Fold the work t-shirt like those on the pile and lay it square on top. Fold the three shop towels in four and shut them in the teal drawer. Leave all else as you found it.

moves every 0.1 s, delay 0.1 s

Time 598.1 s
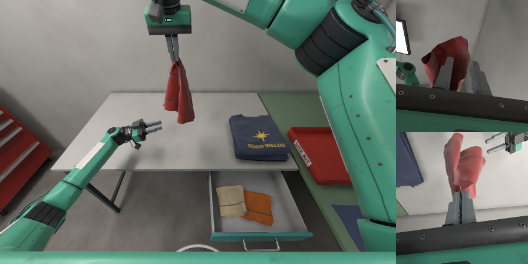C544 R482540377500597524400502494002e563515328 L455617384597486522478499597029e380625281 E500545

hold
hold
hold
hold
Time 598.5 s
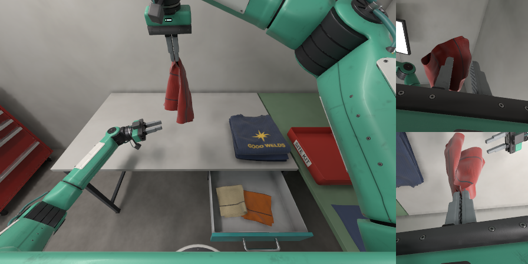C544 R482540377500597524400502494002e563515328 L455617384597486522478500597029e380625281 E500545

hold
hold
hold
hold
hold
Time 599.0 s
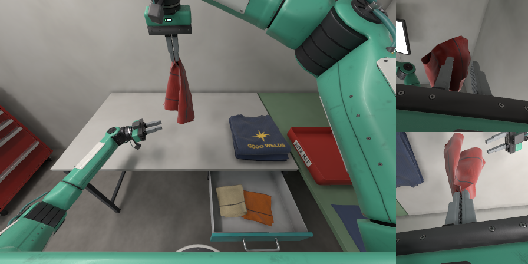C544 R482540377500597524400502494002e563515328 L455617384597486522478499597029e380625281 E500545

hold
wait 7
L510497502
L518496505
L522495507
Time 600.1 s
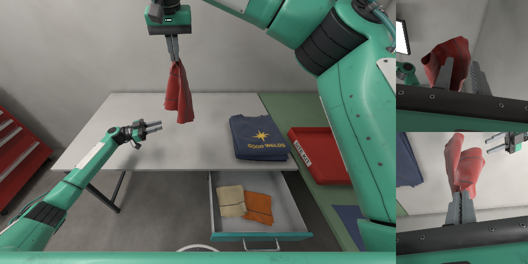C544 R482540377500597524400502494002e563515328 L457617385597486522477500597029e381625282 E500545

L521496507
L521495506
L519495505
L512496503
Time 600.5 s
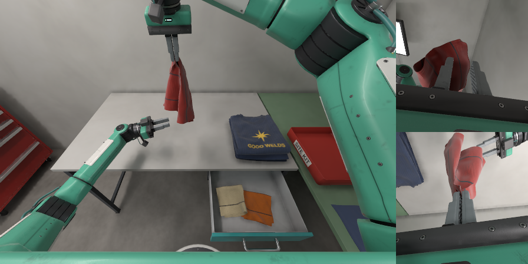C544 R482540377500597524400502494002e563515328 L465615388597486522478499597029e386626286 E500545

hold
hold
hold
hold
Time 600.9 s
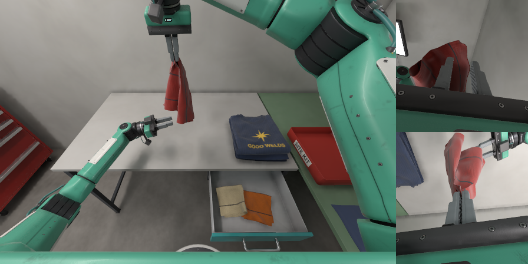C544 R482540377500597524400502494002e563515328 L468615389597486522478499597029e388626287 E500545

L501499499
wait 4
L508497502e503498507
L515495505e507497511
L520493507
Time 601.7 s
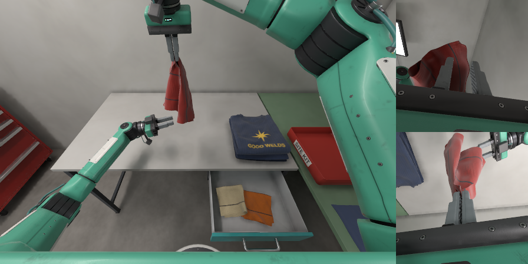C544 R482540377500597524400502494002e563515328 L470614390597486522478499597029e388625288 E500545

L521493506
L522493505
L521494505
L520495504
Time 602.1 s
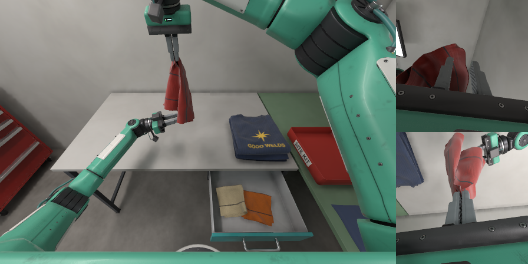C544 R482540377500597524400502494002e563515328 L479612393597486522478499597029e392625293 E500545

L518495503
L512496502
hold
hold
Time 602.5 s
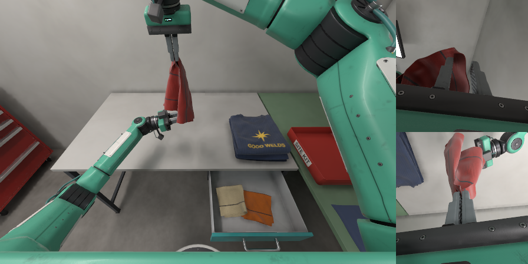C544 R482540377500597524400502494002e562515328 L484610395597486522478499597029e397625296 E500545

hold
hold
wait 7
L503499499
L504499499500500500489e501498503
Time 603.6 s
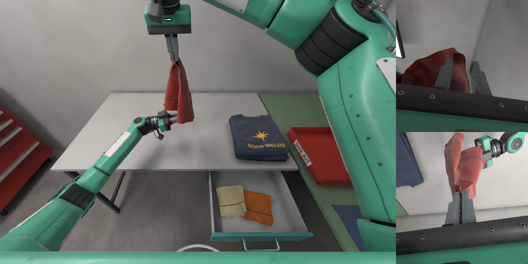C544 R482540377500597524400502494002e563515328 L484610395597487522477499597029e397625296 E500545

L505498500
L504498500500500500491
L503498500
hold
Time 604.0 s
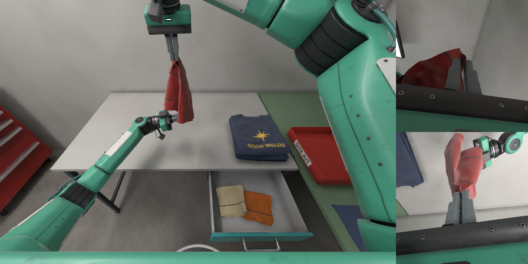C544 R482540377500597524400502494002e563515328 L486610395597486522478500597007e397625296 E500545

hold
L501499499500500500495
hold
hold
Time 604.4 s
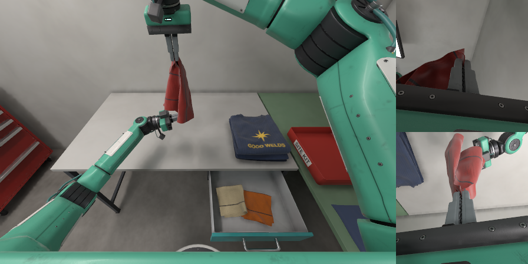C544 R482540377500597524400502494002e563515328 L486610395597486522477500597002e397625297 E500545

hold
hold
hold
hold
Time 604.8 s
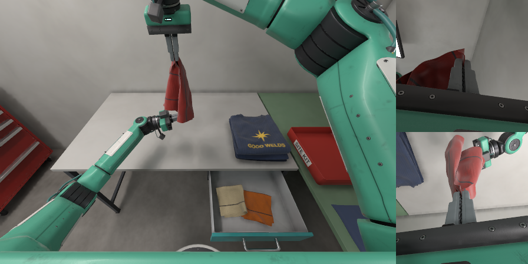C544 R482540377500597524400502494002e563515328 L486610395597486522477500597002e397625297 E500545

hold
hold
hold
hold
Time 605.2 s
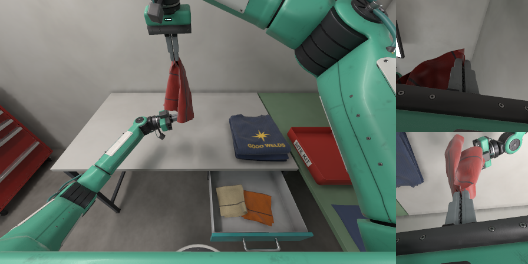C544 R482540377500597524400502494002e563515328 L486610395597486522477500597002e397625297 E500545

hold
hold
hold
R501501499501500501500 L495497499500500502500
R501503499502499501500 L488495499499500505500
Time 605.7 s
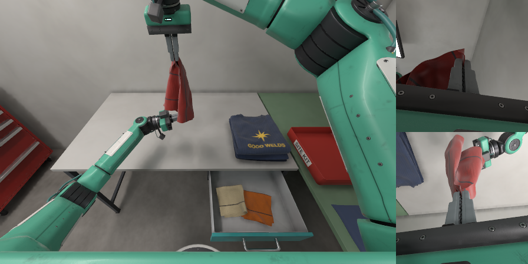C544 R482540377500597524400502493002e563515328 L486610395597487522478500597002e397625297 E500545

R501504499502498501500 L482493500498501507500
R501505499502497502500 L478492500498501509500
R501507500502497502500 L474491499498502511500
R502508500503496502500 L471489499498502513500e473469507
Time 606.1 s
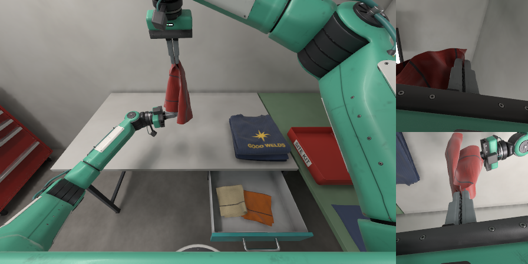C544 R482542377497596527400500490002e565517328 L477608396598498522478500598002e390619297 E500545

R502509500504496503500 L471487500497502515500e473465508
R501509499504496504500 L472486500497502515500e478465509
R501510499503495504500 L477486499498503515500
R501509500503495503500 L481485499498504515500
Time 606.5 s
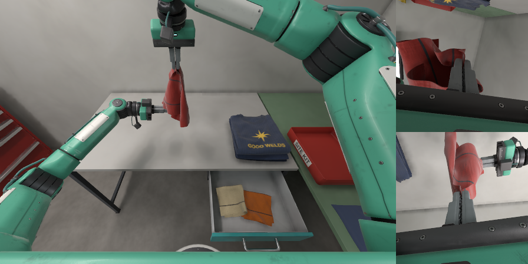C544 R482547378491595531401496484002e570520329 L464603396596520519481500598002e378606299 E500545

R501510500504495503500 L484485500498504516500
R500509500504495503500 L483484500499504516500
R500509500503495503500 L485484499499504515500
R500509500503496503500 L485483499499503515500
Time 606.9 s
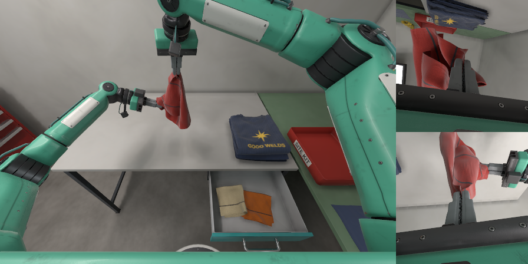C544 R481552378485592535403493476002e575524330 L456597396590542513487498599002e373593303 E500545

R500509500504496504500 L486483499499503516500
R500508499504495504500 L487483499499504516500
R500508499504495503500 L489483498499504515500
R500509500504495503500 L490483498498504515500e506472513
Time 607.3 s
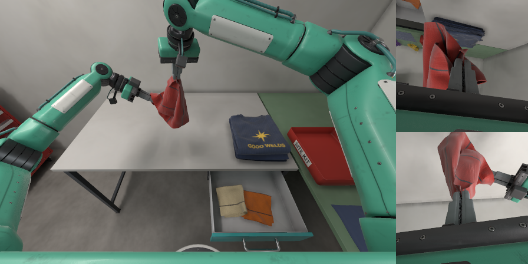C544 R481556379478589539405490469002e579528331 L450590396579561507492498600002e372581308 E500545

R499509500503495503500 L490483498498503515500
R499509500503495503500 L491483499499503516500
R499508500504495503500 L492484498500504516500
R499508499504495503500 L494485497500505515500
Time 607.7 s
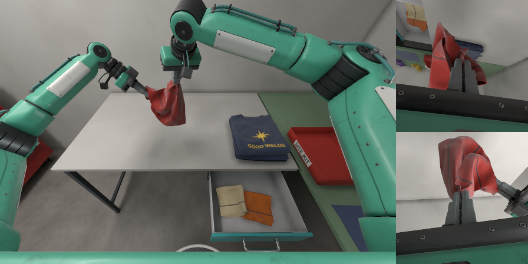C544 R480560379472586542408488462002e582533332 L445583396563578503497499600002e374570312 E500545

R498508499504495503500e507509500 L494485497501505515500
R498508500503495503500e506508500 L494485498502505515500
R499507500503495503500 L494485498502506515500
R499508499504496504500 L495485498502506514500
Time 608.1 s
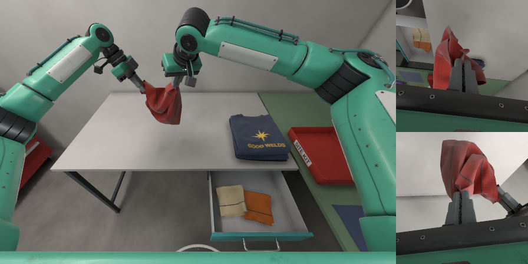C544 R479564380465583544412487455002e586536332 L442577395544590500505498600002e378560316 E500545

R499508499504496504500 L495486498503506514500
R499508499504495503500 L495484498503506514500
R500508499504495503500 L495485498503506515500
R500508499504495503500 L495485498503506515500e511478505
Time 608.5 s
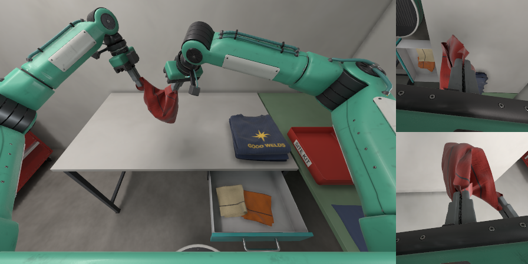C544 R478568380458578546416485448002e589540332 L439571395525597500514496599002e382552319 E500545

R500507499503495503500 L496486498502506514500e510474503
R500507498503495503500 L495485498502506514500e510472502
R500507497504495503500 L496486498503506515500e510472501
R499508497504495503500 L496487498503506515500e511472501
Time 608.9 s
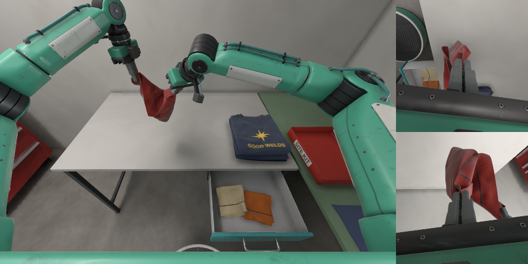C544 R477571380452574547420485441002e592545331 L436565395504600502524497597002e385542320 E500545

R500508497504495503500 L496487498503506514500e511474501
R500507498503495503500 L496488498503506514500e511475500
R500506498503496503500 L497489498504507514500e509475497
R500506497503496503500 L497489498506507513500e507476496
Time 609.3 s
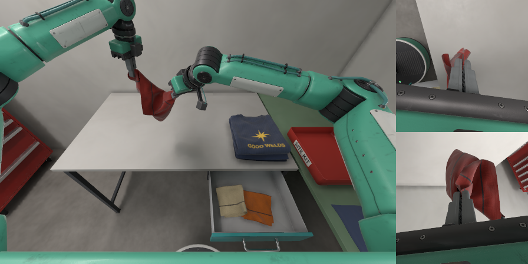C544 R477575379445569547425485435002e596550331 L434560395483598507533499594002e388530319 E500545

R500505497503496502500 L496489498507507512500e504482496
R500504497503497502514 L496489498507507512500
R500503497502498502500 L497490498507507511500
R501503497502498502530 L497490499508507511500
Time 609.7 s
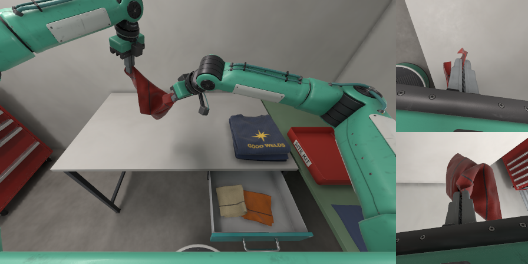C544 R477578379441566547429485431013e598553330 L432556394466592519543497590002e389522316 E500545

R508508496503496502500 L497490498508508512500
R514515493505493504500 L497489497507508512500
R516521492507491506500 L499490497507507512500
R513525492508490507500 L499490497508507512500
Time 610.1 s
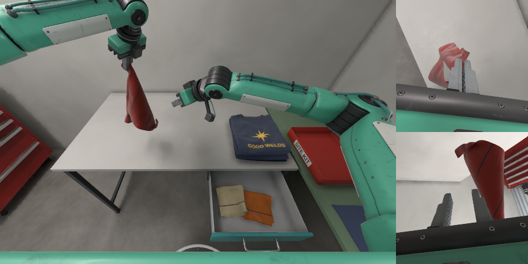C544 R480582377434560546435486425032e604558328 L431552394454582533553496584002e388518314 E500545

R506527493508489507500 L498491497508507512500
R498529494508489507500e510525491 L497491497507507511500
R492530496509489507500 L497492496507507511500
R489529496509489507497 L498493496507507510500
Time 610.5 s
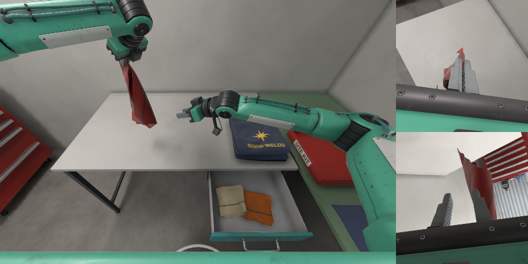C544 R482595375422547541449490414032e612570323 L430549393445569547562497578002e386516312 E500545

R485529497508489507500 L498494497506506509500e498494496
R480530498508489507500 L499494497505505508500
R478526498507490506500 L499495497504504506500
R481520499506493504500 L499497497503503504500
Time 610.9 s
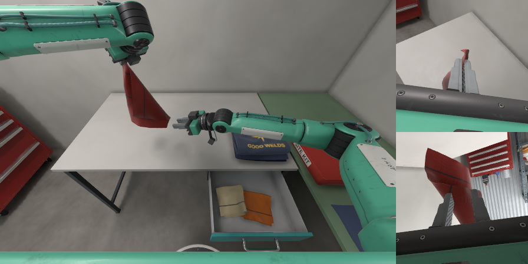C544 R474608374412534532465497406029e609578322 L429547392441557557569499572002e384513309 E500545

R489509500504497502500
hold
hold
L502499499500500501500
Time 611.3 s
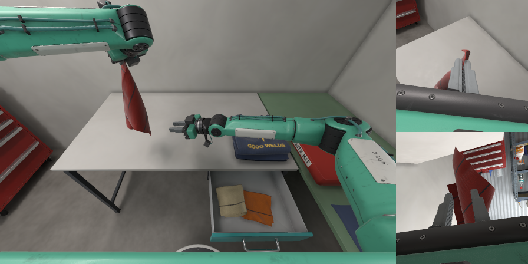C544 R471612375409530529470500405029e605575325 L429546392441555559570500571002e384513309 E500545

R500499498 L501499499
hold
hold
hold
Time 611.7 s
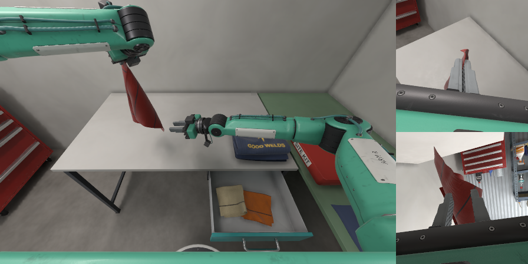C544 R471612375409531529469500405029e605574326 L429546392440554559570500571002e384513309 E500545

hold
R499499496
R498498495
hold
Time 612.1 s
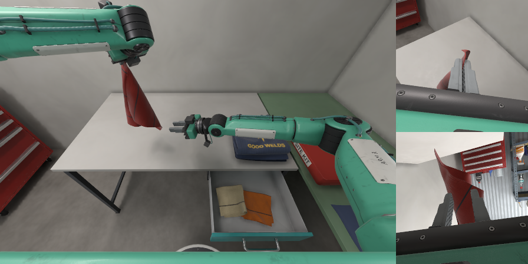C544 R470612375409531529470500405029e605575325 L429546392440554559570500571002e384513309 E500545

R499499497
hold
hold
hold
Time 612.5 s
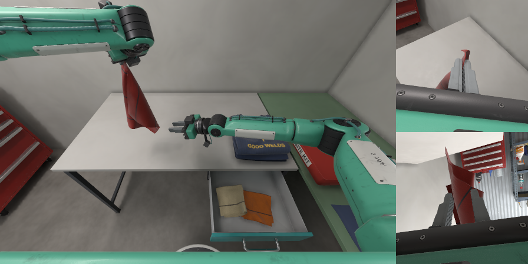C544 R470612374409531529469500405029e605576325 L429546392440554559570500571002e384513309 E500545

hold
hold
hold
hold
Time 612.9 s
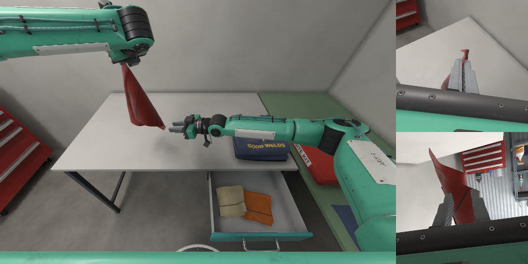C544 R470612374409531529469500405029e605576325 L429546392440554559570500571002e384513309 E500545

hold
hold
hold
hold
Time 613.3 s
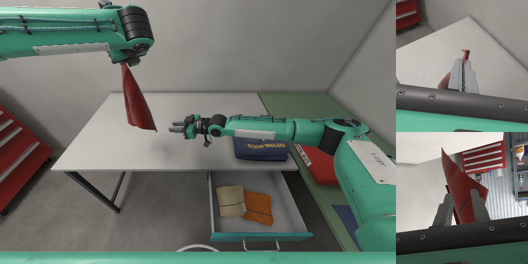C544 R470612374409531529470500405029e605576325 L429546392440554559570500571002e384513309 E500545

hold
hold
hold
hold
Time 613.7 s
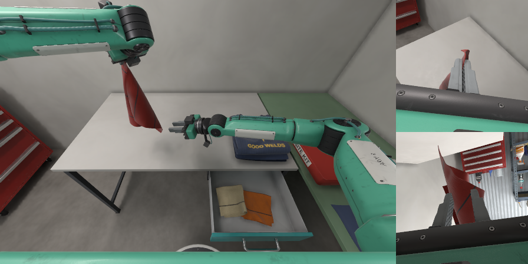C544 R470612374409531529470500405029e605576325 L429546392440554559570500571002e384513309 E500545

hold
hold
hold
hold
